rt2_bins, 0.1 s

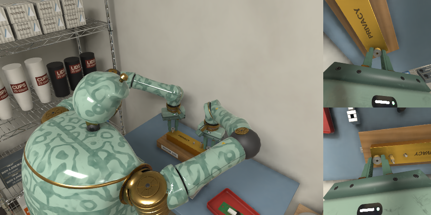R 548 -141 958, -1 0 -100, -13 99 0, 23. L 549 74 957, 0 1 -100, -79 62 0, 22. Base. Camera -195 -528 1714, 62 56 -55, 67 -74 -1

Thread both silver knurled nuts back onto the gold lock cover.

0 128 128 126 128 128 128 255 128 128 126 128 128 128 255 128 128 128
